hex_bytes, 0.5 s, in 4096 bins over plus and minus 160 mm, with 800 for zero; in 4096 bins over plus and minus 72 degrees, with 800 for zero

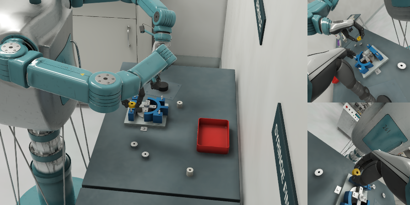R -72 946 1235, 0 100 0, -97 0 26, 20, tips 15 30 124, 24 65 125, 6 65 125. L 13 945 1399, 0 100 0, 12 0 99, 96, tips 15 30 112, 21 -121 114, 4 -122 115. Base. Camera 1062, 0 61 80, 100 0 0

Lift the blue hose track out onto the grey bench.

9C3892C3A7FB80189CF1F80080080080080080080080080072243E9A88008008000008027DC80D7FF82981080080D806800800800
